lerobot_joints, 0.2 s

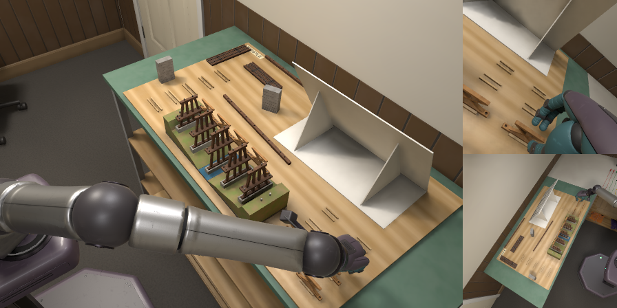R joints 59 63 28 50 5 45 -54, 601 -453 60, 0 0 -100, 100 0 0, 21, tips 15 29 125, 24 65 125, 6 65 125, -10 40 66, -21 39 59. Torso joints 600. Base. Camera 193 -633 861, 39 55 -74, 82 -58 0
{"j1.pos": 59.1, "j2.pos": 62.5, "j3.pos": 27.9, "j4.pos": 50.4, "j5.pos": 4.9, "j6.pos": 44.8, "j7.pos": -53.7, "grip.pos": 22, "thumb_x.pos": 14.6, "thumb_y.pos": 28.7, "thumb_z.pos": 124.6, "index_x.pos": 23.6, "index_y.pos": 64.8, "index_z.pos": 125.1, "middle_x.pos": 6.4, "middle_y.pos": 64.9, "middle_z.pos": 125.0, "ring_x.pos": -9.7, "ring_y.pos": 40.0, "ring_z.pos": 65.6, "little_x.pos": -21.5, "little_y.pos": 39.2, "little_z.pos": 59.3, "t1.pos": 599.9, "forward.pos": 0.0, "left.pos": 0.0, "turn_left.pos": 0.0}

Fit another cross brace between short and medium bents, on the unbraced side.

{"j1.pos": 59.2, "j2.pos": 63.0, "j3.pos": 27.9, "j4.pos": 50.4, "j5.pos": 4.9, "j6.pos": 44.4, "j7.pos": -54.0, "grip.pos": 22, "thumb_x.pos": 14.7, "thumb_y.pos": 28.6, "thumb_z.pos": 123.8, "index_x.pos": 23.0, "index_y.pos": 64.9, "index_z.pos": 125.1, "middle_x.pos": 6.0, "middle_y.pos": 65.1, "middle_z.pos": 124.7, "ring_x.pos": -9.7, "ring_y.pos": 40.0, "ring_z.pos": 65.7, "little_x.pos": -21.3, "little_y.pos": 39.2, "little_z.pos": 59.4, "t1.pos": 600.0, "forward.pos": 0.2, "left.pos": 0.0, "turn_left.pos": 0.0}
